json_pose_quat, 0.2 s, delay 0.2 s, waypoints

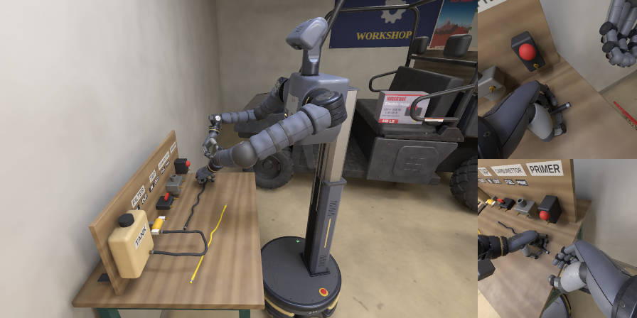R 465 -227 106, -36 68 -64, 90 8 -42, 21, tips 15 29 124, 21 65 125, 4 65 125, -12 65 122, -27 68 110. L 521 -122 -2, -9 -30 -95, -96 27 0, 9, tips 17 -30 107, 18 -64 108, 6 -44 74, -10 -40 66, -21 -39 60. Base. Camera 492 964 655, -12 -89 -44, -99 15 -2
{"right": {"position": [0.465, -0.227, 0.106], "rotation": [0.409, -0.671, -0.610, -0.105], "gripper": 0.021, "thumb": [0.015, 0.029, 0.124], "index": [0.021, 0.065, 0.125], "middle": [0.004, 0.065, 0.125], "ring": [-0.012, 0.065, 0.122], "little": [-0.027, 0.068, 0.110]}, "left": {"position": [0.521, -0.122, -0.002], "rotation": [0.126, 0.598, -0.787, 0.092], "gripper": 0.009, "thumb": [0.017, -0.030, 0.107], "index": [0.018, -0.064, 0.108], "middle": [0.006, -0.044, 0.074], "ring": [-0.010, -0.040, 0.066], "little": [-0.021, -0.039, 0.060]}, "base": [0.000, 0.000, 0.000]}

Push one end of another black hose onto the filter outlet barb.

{"right": {"thumb": [0.015, 0.029, 0.125], "index": [0.021, 0.065, 0.126], "middle": [0.004, 0.064, 0.125], "ring": [-0.012, 0.066, 0.122], "little": [-0.027, 0.067, 0.110]}, "left": {"position": [0.521, -0.122, -0.006], "rotation": [0.125, 0.598, -0.786, 0.092], "gripper": 0.002, "thumb": [0.017, -0.032, 0.107], "index": [0.019, -0.057, 0.108], "middle": [0.006, -0.044, 0.073], "ring": [-0.010, -0.040, 0.065], "little": [-0.021, -0.039, 0.059]}}
